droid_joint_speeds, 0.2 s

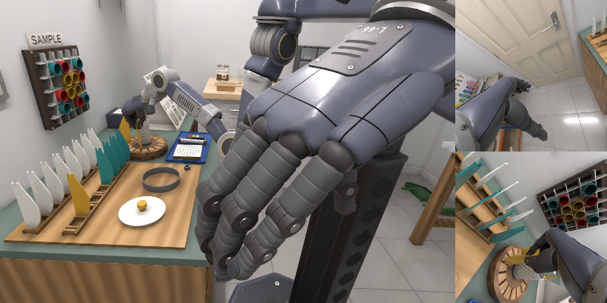R joints -13 26 54 104 -20 -69 -37, 454 -481 148, -5 -41 -91, 94 -34 10, 0, tips 15 40 124, 17 53 125, 6 45 62, -10 43 56, -22 42 51. L joints 86 79 -49 127 83 -99 33, 361 312 358, 0 0 -100, -100 0 0, 96, tips 15 12 123, 21 -106 124, 4 -106 125, -13 -107 122, -28 -104 102. Torso joints 652. Base. Camera 461 433 485, -34 -83 -44, -93 35 5

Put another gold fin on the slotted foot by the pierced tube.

[-0.03, -0.04, 0.01, -0.02, 0.00, 0.04, 0.05, 1.00, 0.000, 0.000, 0.000, 0.000, 0.000, 0.000, 0.000, 0.000, 0.000, 0.000, 0.000, 0.000, 0.000, 0.000, 0.000, 0.00, 0.00, 0.00, 0.00, 0.00, 0.00, 0.00, 0.00, 0.000, 0.000, 0.000, 0.000, 0.000, 0.000, 0.000, 0.000, 0.000, 0.000, 0.000, 0.000, 0.000, 0.000, 0.000, 0.000, 0.000, 0.000, 0.00]
